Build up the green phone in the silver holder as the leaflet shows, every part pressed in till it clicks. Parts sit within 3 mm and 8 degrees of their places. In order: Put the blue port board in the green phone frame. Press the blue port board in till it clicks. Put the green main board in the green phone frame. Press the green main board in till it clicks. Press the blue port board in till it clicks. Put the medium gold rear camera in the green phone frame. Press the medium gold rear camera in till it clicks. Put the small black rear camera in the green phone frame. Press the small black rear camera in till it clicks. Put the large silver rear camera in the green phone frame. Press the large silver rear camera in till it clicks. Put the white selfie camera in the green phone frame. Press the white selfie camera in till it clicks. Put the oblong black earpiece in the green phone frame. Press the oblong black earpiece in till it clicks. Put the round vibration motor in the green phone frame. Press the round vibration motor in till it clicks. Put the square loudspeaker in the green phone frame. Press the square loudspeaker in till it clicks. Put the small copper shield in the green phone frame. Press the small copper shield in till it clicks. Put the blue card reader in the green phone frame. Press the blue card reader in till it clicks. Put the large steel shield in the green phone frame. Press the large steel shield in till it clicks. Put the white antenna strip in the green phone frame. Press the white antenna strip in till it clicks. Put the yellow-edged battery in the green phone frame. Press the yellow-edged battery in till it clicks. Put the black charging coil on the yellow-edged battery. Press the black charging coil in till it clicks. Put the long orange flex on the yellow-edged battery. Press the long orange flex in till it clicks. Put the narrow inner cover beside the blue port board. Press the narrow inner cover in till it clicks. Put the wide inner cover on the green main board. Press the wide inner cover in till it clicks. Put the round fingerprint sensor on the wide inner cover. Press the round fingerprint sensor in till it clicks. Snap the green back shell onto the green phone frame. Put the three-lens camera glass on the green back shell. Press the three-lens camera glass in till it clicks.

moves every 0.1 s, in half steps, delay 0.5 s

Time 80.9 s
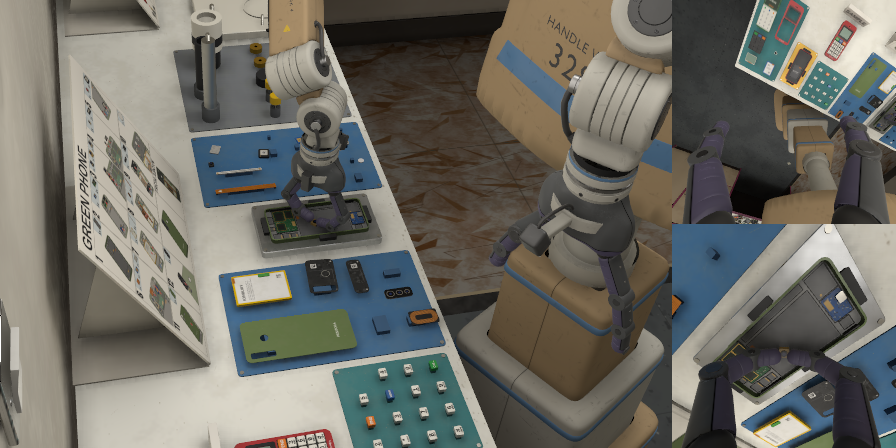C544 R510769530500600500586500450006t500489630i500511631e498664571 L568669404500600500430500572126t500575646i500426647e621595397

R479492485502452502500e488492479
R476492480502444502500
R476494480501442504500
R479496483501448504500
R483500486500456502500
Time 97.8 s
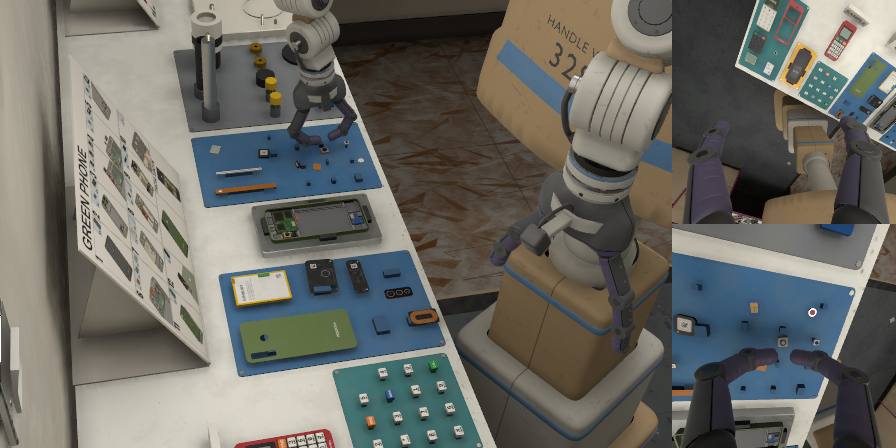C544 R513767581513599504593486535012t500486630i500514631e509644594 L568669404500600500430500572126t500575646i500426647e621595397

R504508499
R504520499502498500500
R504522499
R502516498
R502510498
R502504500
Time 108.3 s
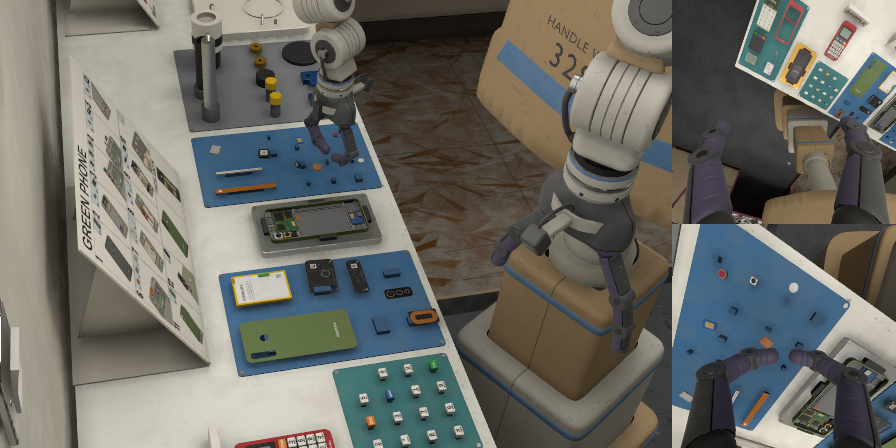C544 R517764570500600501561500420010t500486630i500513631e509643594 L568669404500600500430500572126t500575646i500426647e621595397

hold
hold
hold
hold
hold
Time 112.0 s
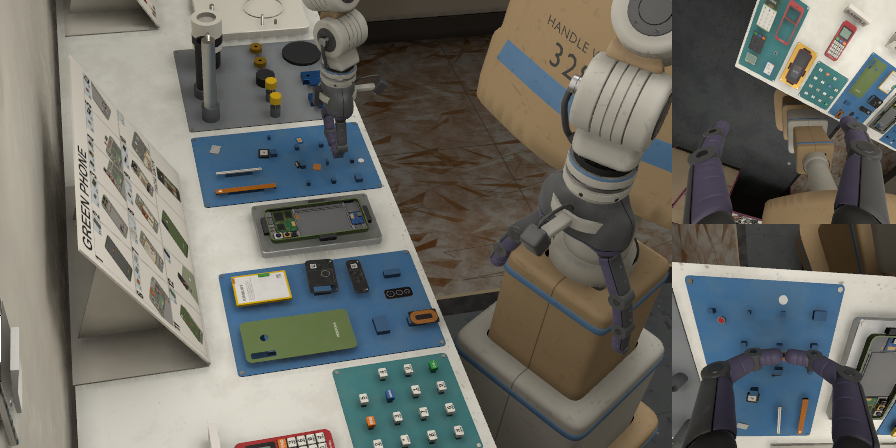C544 R516764571501600497524497403001t500491630i500508631e510642595 L568669404500600500430500572126t500575646i500426647e621595397

R457504410494500499500e471538446
R466506425e478536452
R474506441496500499500
R483504457
R489504475
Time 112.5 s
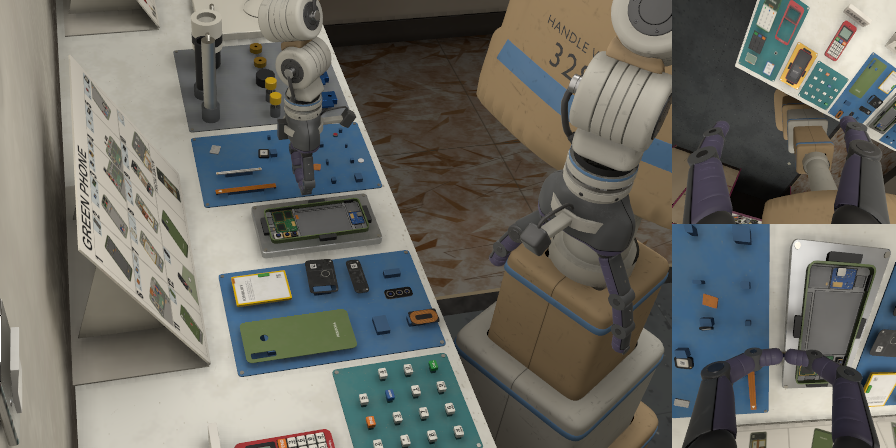C544 R502764543503599490525490404001t500491630i500508631e505651588 L568669404500600500430500572126t500575646i500426647e621595397

R495502487
R499500494
hold
hold
hold
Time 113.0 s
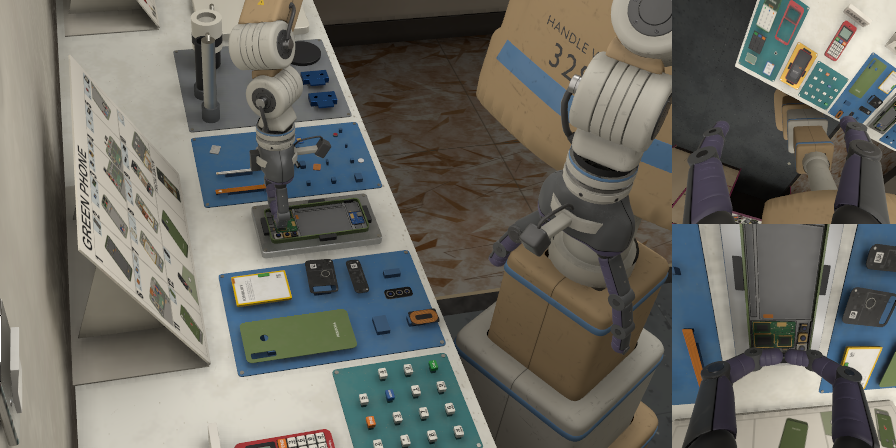C544 R494766527504599487525486404001t500491630i500508631e499659577 L568669404500600500430500572126t500575646i500426647e621595397

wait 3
R502506500506500501500
R500512500512500503500
R500512498510500502500
R500508498
R502504500
Rt500503498i500496498
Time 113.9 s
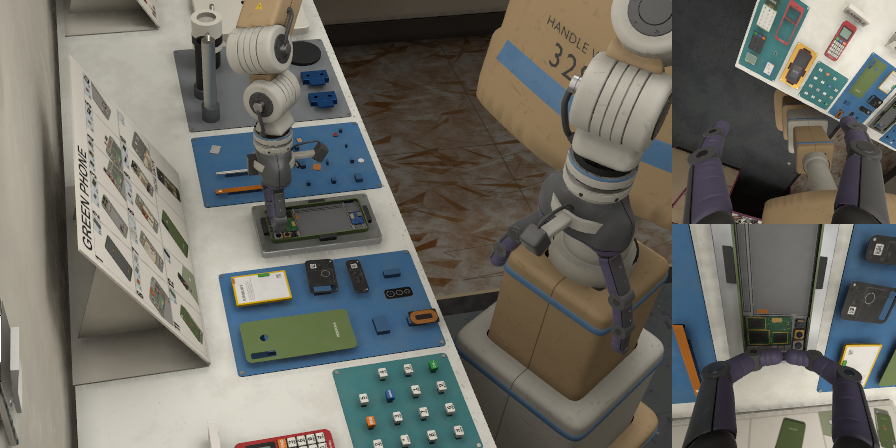C544 R493766526504599487525486404001t500491630i500508631e499660575 L568669404500600500430500572126t500575646i500426647e621595397

R502498500t500501499i500498499
Rt500499500i500501500
Rt500496500i500503500
Rt500495500i500505500
R502498500
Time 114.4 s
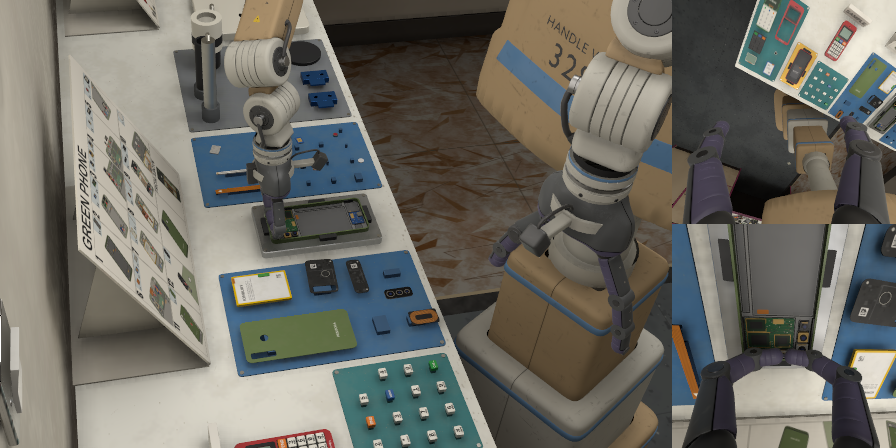C544 R493769526503600493525492403001t500491630i500508631e498663572 L568669404500600500430500572126t500575646i500426647e621595397

hold
Ri500503501
hold
R502494498t500499501i500503501
R502490498
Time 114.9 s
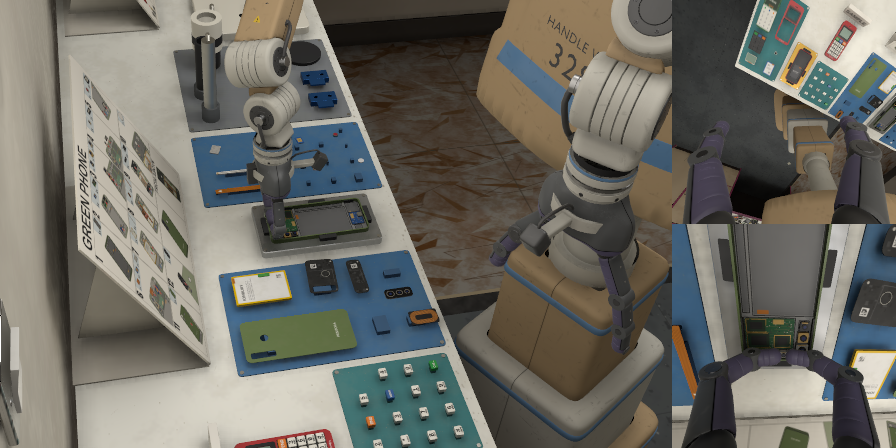C544 R493770526503600493525492403005t500488630i500510631e498663572 L568669404500600500430500572126t500575646i500426647e621595397

R502484500t500499501i500502501
R502480500t500505500i500495500
R500482498502500502500t500506500
R498488498503500503500i500494499
R497492497t500504500i500494500
R498494498502500500500t500504500i500495500
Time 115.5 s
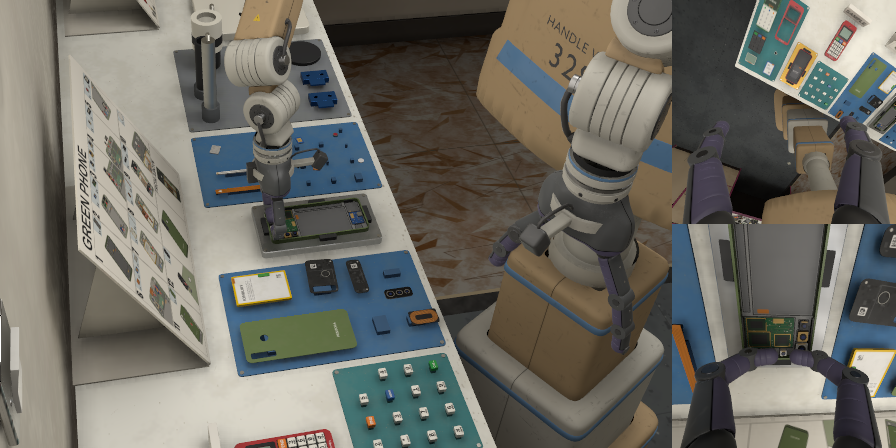C544 R493769526503600493525492403012t500485630i500514631e498663572 L567669404500600500430500572126t500575646i500426647e621595397

Rt500504500i500496500
Rt500501498i500497498
Rt500502498i500495497
hold
hold
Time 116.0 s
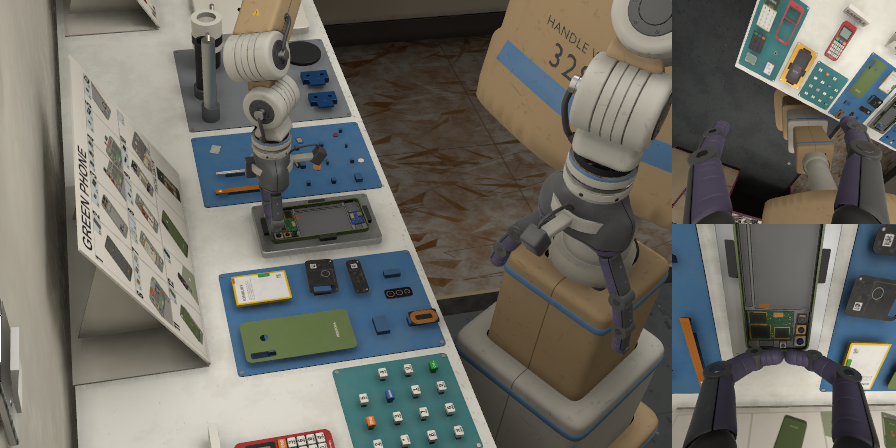C544 R492766526501600494525494403000t500492631i500507631e498661572 L568669404500600500430500572126t500575646i500426647e621595397

R505508503
R509516504
R509516504502500500500
R506510501
R504508501
R504510501t500503499i500495498
R504514501i500494498
R502514500t500503499i500494498
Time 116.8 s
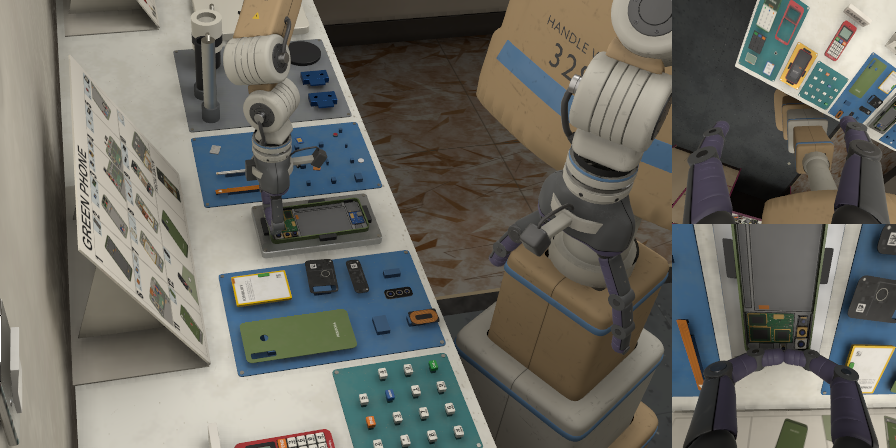C544 R492768526502600494525494403000t500493630i500506631e498662571 L568669404500600500430500572126t500575646i500426647e621595397

R504514501
hold
hold
R503506503
R503498503t500501501i500498500
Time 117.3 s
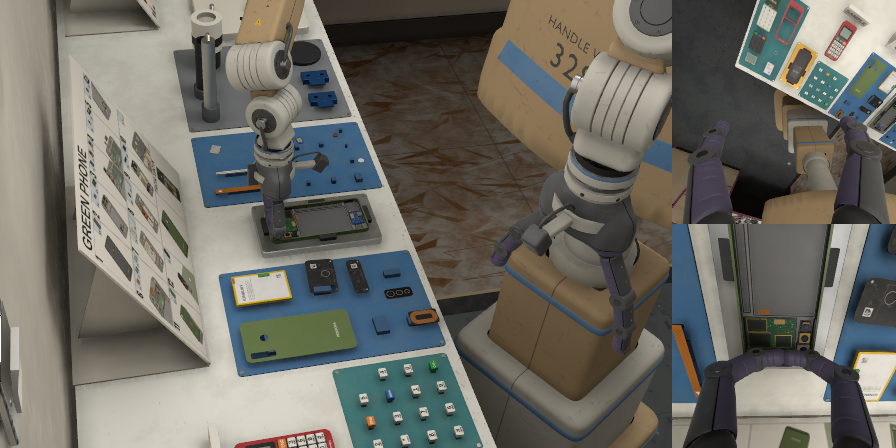C544 R493770526501600495525495403000t500493628i500506629e498664571 L568669404500600500430500572126t500575646i500426647e621595397

R503486503t500496502i500504502
R503476505t500492502i500508502
R507472522i500508501
R512476548
R516480577502498500500
R517484596504500501500
